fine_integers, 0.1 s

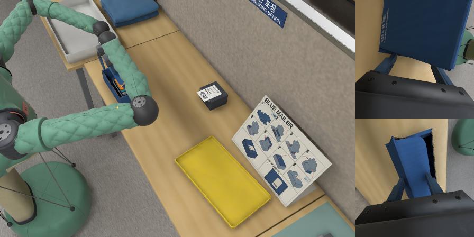R 650 56 180, 16 0 -99, -99 -2 -16, 56. L 653 212 89, 1 -34 -94, -100 0 -1, 90. Base. Camera 285 -1200 1421, 30 53 -79, 87 -49 1
64966,5590,18024,-21525,21182,-1740,5567,65333,21178,8917,20315,-20369,3726,9010,0,0,0

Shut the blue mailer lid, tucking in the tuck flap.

63609,5591,15585,-21039,20677,-2665,5487,65315,21166,8461,20307,-20278,3474,9037,-3,5,3
